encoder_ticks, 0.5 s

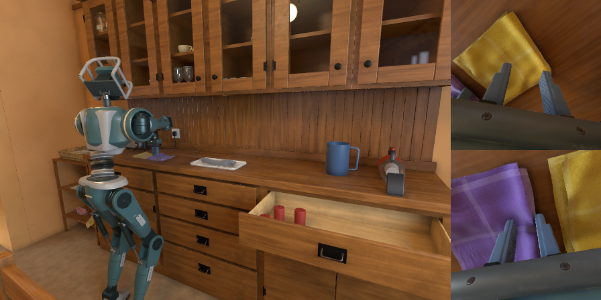R joints 87 -17 -101 49 -85 80 -112, 479 142 210, 0 0 -100, 4 100 0, 26. L joints 85 57 -83 94 87 -92 -13, 488 312 278, 0 0 -100, 76 65 0, 40. Torso joints 437. Base. Camera -829 -1259 599, 84 50 -20, 51 -86 -3
3037,1853,895,2603,1079,2961,777,26,3016,2693,1099,3116,3043,996,1906,40,437,0,0,2048

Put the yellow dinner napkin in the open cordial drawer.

3029,1851,890,2598,1076,2955,775,26,2995,2721,1104,3150,3034,1006,2144,40,442,0,0,2048
